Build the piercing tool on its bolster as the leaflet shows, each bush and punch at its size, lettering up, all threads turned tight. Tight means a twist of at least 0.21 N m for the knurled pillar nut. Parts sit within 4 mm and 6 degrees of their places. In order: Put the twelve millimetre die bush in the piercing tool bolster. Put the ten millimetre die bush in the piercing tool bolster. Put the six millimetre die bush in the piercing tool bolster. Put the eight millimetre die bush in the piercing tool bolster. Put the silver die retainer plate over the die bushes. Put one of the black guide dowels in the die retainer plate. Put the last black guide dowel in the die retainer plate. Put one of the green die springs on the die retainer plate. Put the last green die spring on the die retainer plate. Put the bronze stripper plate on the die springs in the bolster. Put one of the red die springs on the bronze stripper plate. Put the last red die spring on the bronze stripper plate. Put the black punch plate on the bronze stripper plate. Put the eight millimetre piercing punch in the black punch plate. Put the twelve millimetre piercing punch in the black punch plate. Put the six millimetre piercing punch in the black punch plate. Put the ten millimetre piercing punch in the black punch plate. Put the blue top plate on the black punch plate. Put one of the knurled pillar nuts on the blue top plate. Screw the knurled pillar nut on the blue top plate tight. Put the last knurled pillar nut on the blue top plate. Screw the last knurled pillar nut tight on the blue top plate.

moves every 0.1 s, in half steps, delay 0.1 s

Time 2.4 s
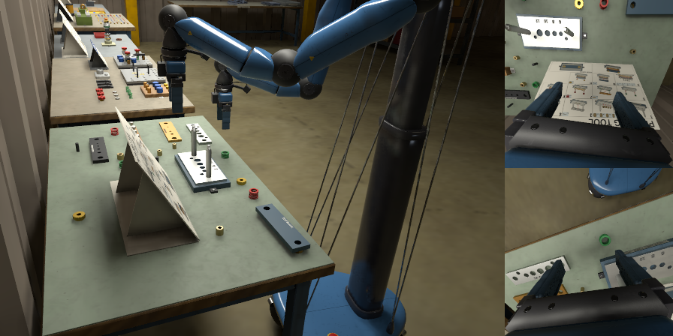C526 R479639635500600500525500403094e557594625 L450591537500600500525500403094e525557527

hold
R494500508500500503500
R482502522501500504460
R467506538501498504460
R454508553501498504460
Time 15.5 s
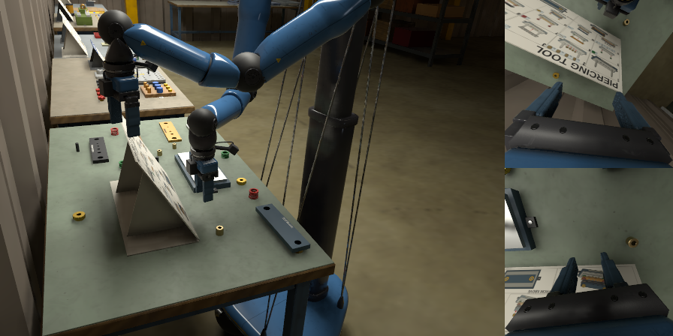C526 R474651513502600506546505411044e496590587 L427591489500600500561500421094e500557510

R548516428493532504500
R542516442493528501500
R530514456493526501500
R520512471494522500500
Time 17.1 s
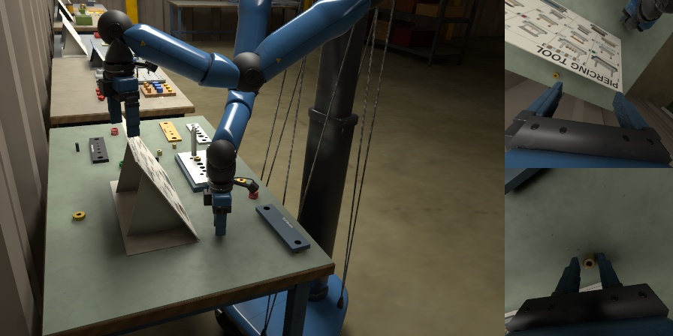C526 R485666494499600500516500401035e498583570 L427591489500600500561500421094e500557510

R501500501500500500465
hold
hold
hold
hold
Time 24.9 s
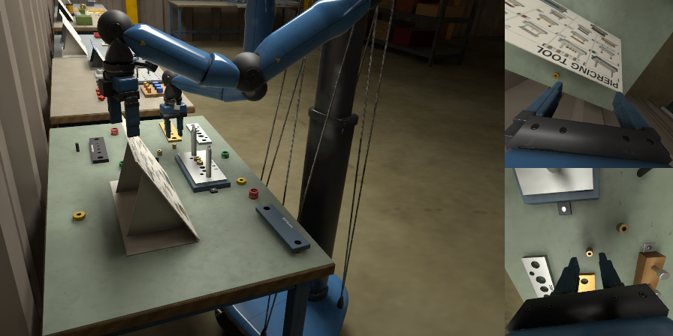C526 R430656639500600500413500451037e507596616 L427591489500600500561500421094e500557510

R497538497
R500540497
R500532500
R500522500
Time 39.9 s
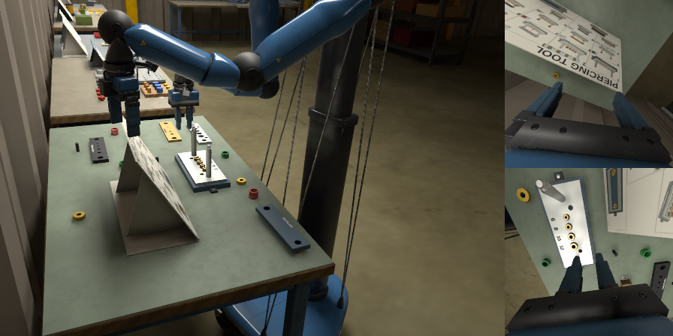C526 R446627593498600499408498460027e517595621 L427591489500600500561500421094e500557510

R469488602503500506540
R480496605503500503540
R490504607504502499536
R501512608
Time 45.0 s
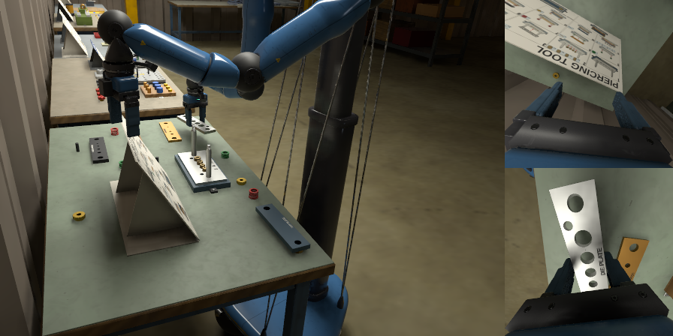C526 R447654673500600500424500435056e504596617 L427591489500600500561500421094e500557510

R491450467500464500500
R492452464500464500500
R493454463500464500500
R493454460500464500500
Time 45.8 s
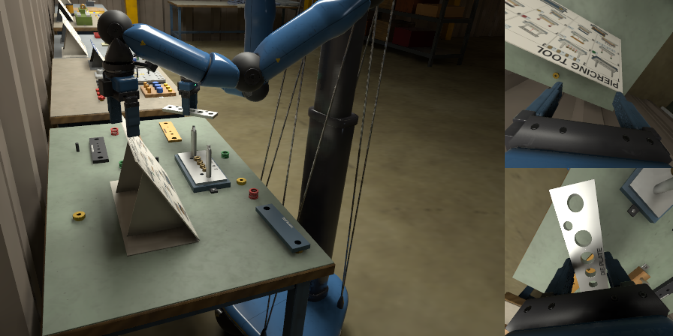C526 R443636657500600500471500404056e508596614 L427591489500600500561500421094e500557510

R493462457501464501500
R492464456501464504500
R488466457503466506500
R485468460504466507500
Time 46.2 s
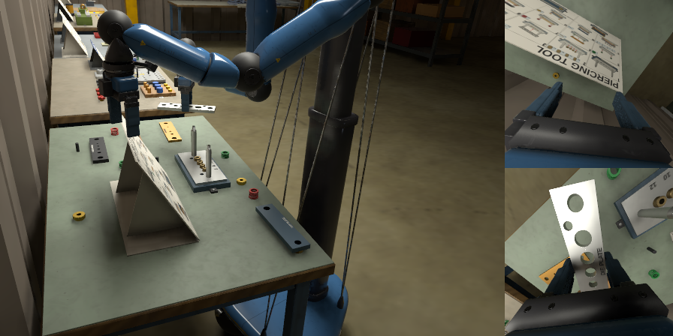C526 R441629647499600501499501400056e511595613 L427591489500600500561500421094e500557510

R483468458502464509500
R485470454502464509500
R488472451504466507500
R492474450504466507500
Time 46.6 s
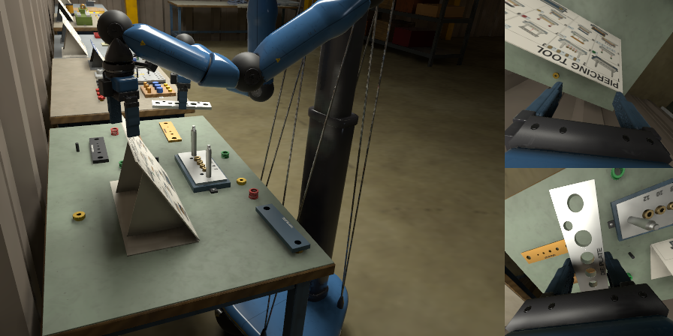C526 R438623638492600503527505404056e513595614 L427591489500600500561500421094e500557510

R496476449503464506500
R498478448501464504500
R499482446501466504500
R502484446501466504500
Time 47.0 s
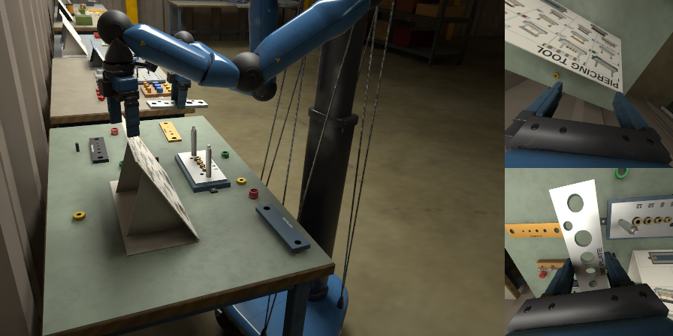C526 R436619626488599503552509415056e515595615 L427591489500600500561500421094e500557510

R507486445500464503500
R511488444500464503500
R516490447501464501500
R521494448503464500500
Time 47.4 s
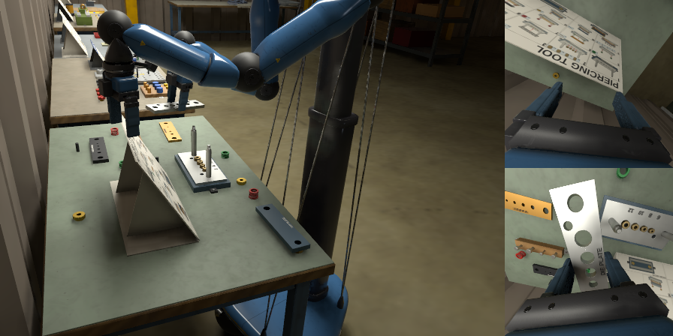C526 R437618614485599500573511433056e518595616 L427591489500600500561500421094e500557510

R523496449501464499500
R526500452500464497500
R529502457502464496500
R533504459502464496500
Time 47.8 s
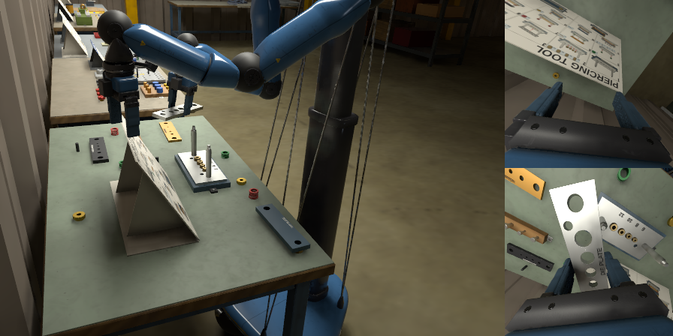C526 R442618603487599498589511456056e520594619 L427591489500600500561500421094e500557510

R536508462502466496500
R537510466503466494500
R538510473505464493500
R539512478505464493500
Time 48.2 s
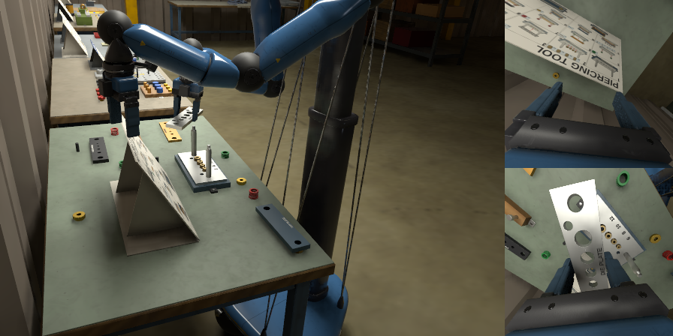C526 R449621594491600497598508482056e523594623 L427591489500600500561500421094e500557510

R539514480503466492500
R537512485503466492500
R534512490503466494500
R530514491503466494500
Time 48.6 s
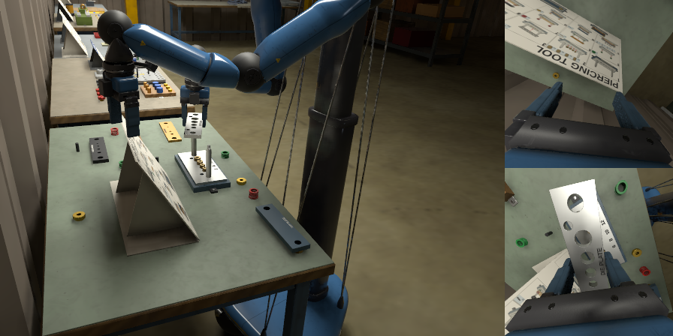C526 R457625590498600499599502510056e525593627 L427591489500600500561500421094e500557510

R522512491502466496500
R512508492500468500500
R507504496500480500500
hold
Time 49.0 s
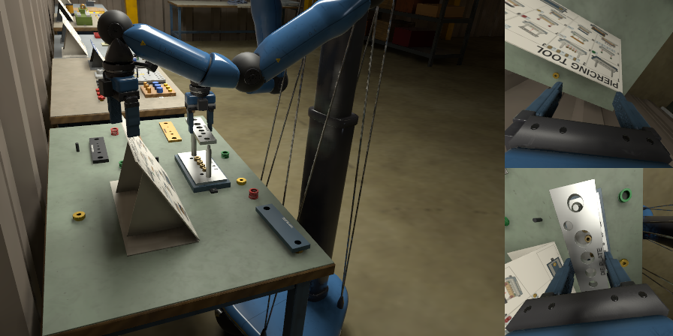C526 R462629588500600501593500536056e526592630 L427591489500600500561500421094e500557510

hold
R500492500
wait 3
R503492500
hold
hold
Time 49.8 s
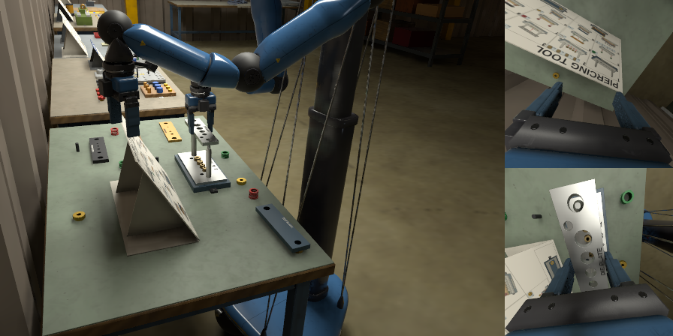C526 R462630588500600501592499539056e526592630 L427591489500600500561500421094e500557510

hold
R501498499
R501502499499500501500
R501502499
R501502501
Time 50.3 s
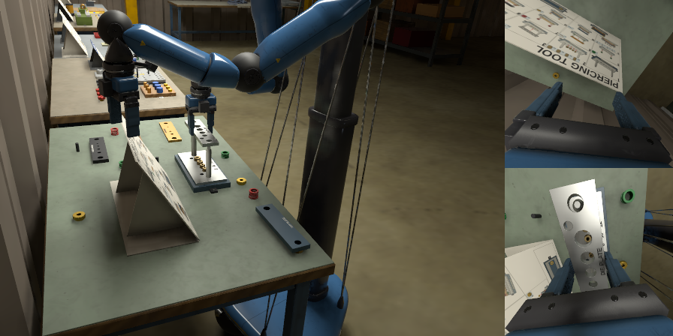C526 R462631587500600500592500539056e527592630 L427591489500600500561500421094e500557510

R501502501
R501504499
R501516499
R501528501
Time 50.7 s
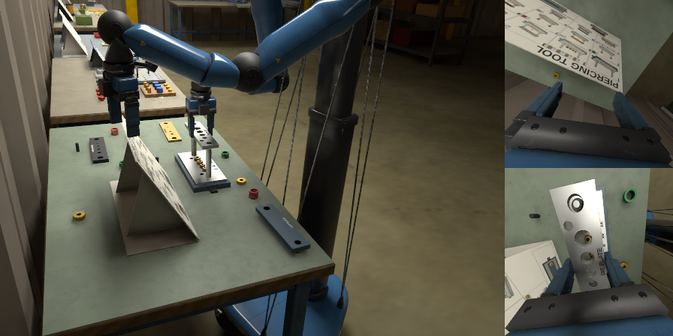C526 R462633587500600500592500539056e527592631 L427591489500600500561500421094e500557510

R501532501
R503532500
R503532500
R503532500
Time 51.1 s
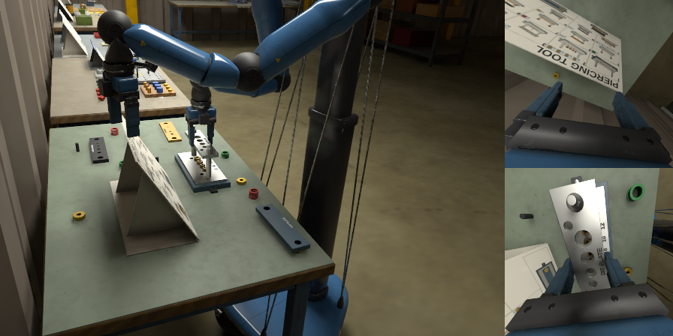C526 R462642588500600500592500538056e529591632 L427591489500600500561500421094e500557510

R500532500
R500532500
R503532500
R503532500
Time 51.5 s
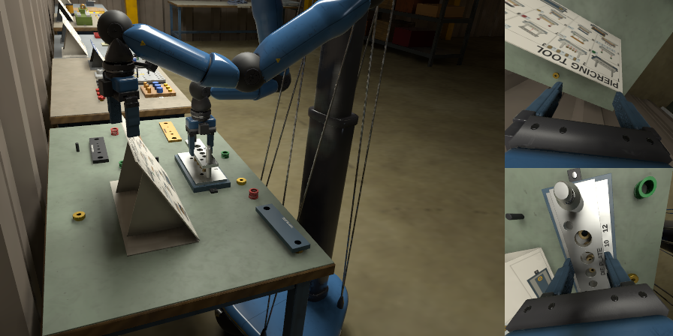C526 R462651588500600500592500538056e529591632 L427591489500600500561500421094e500557510

R501532501
R501530501
R501518499
R501508499
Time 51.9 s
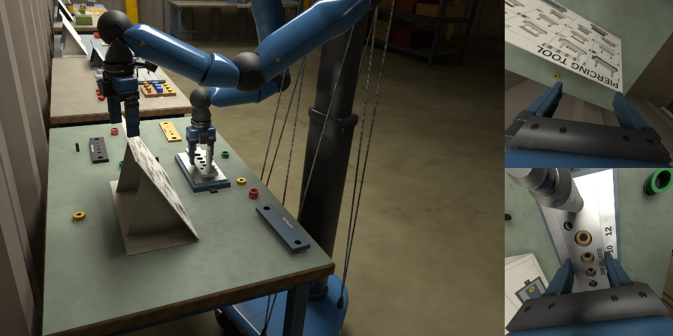C526 R462660588500600500592500538056e529591632 L427591489500600500561500421094e500557510

R500502500
R501500501
hold
hold
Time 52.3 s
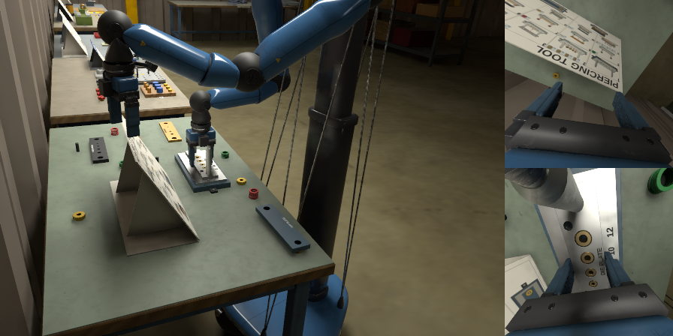C526 R462661588500600500592500538056e528591631 L427591489500600500561500421094e500557510

R503500500500500500510
R503500500500500500508
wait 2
R500500500
hold
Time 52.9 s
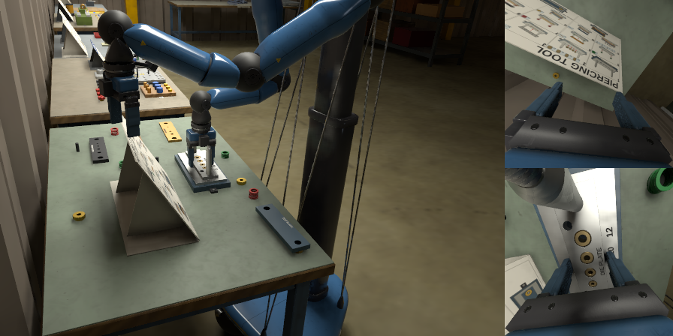C526 R462661587500600500592500538064e528591631 L427591489500600500561500421094e500557510

R500492500
R500478500
R492468500501504499500
R475462499504512499500
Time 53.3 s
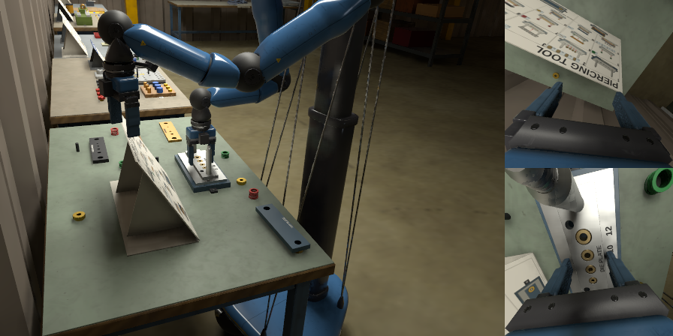C526 R462658587500600500592500538064e529591631 L427591489500600500561500421094e500557510

R450464502507518499470
R428466507507522499500
R415474513507524499500
R409484522508526500500
